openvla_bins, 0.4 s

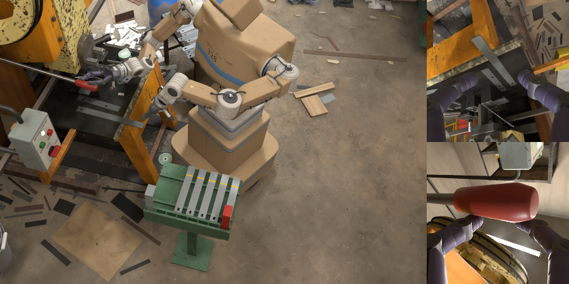R -514 -252 1751, -69 34 -64, 72 40 -57, 35, tips 0 -25 146, 0 26 147. L -275 -119 1851, -45 29 84, -63 57 -53, 45, tips 0 31 146, 0 -31 146. Base. Camera 1655, 5 -56 -83

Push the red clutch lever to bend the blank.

141 96 101 119 137 129 79 128 127 128 128 128 128 127 128 128 128 128 128 92 128 128 128 128 128 128 128 128 128
